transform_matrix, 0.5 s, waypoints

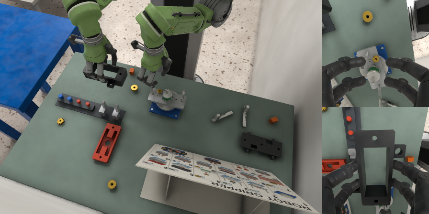R 425 -136 978, 0 0 -100, -100 -2 0, 52, tips 19 -34 146, 18 34 146, -18 34 146, -18 -34 146. L 373 32 935, 0 0 -100, -95 32 0, 30, tips 18 23 131, 18 -23 131, -18 -23 130, -18 23 130. Base. Camera 833 201 1603, -46 -15 -88, -30 95 -1
right matrix: 0.016 -1.000 0.001 0.425 -1.000 -0.016 0.001 -0.136 -0.001 -0.001 -1.000 0.978; gripper: 0.052; thumb: 0.019 -0.034 0.146; index: 0.018 0.034 0.146; middle: -0.018 0.034 0.146; ring: -0.018 -0.034 0.146
left matrix: -0.321 -0.947 -0.002 0.373 -0.947 0.321 0.000 0.032 0.001 0.002 -1.000 0.935; gripper: 0.030; thumb: 0.018 0.023 0.131; index: 0.018 -0.023 0.131; middle: -0.018 -0.023 0.130; ring: -0.018 0.023 0.130
base: 0.000 0.000 0.000

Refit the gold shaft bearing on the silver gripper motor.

right matrix: 0.016 -1.000 0.002 0.425 -1.000 -0.016 0.000 -0.136 0.000 -0.002 -1.000 0.979; gripper: 0.037; thumb: 0.019 -0.020 0.143; index: 0.017 0.015 0.142; middle: -0.019 0.013 0.141; ring: -0.019 -0.014 0.141
left matrix: -0.216 -0.976 0.002 0.372 -0.976 0.216 -0.002 0.030 0.002 -0.002 -1.000 0.854; index: 0.018 -0.021 0.131; middle: -0.018 -0.022 0.130; ring: -0.018 0.022 0.130
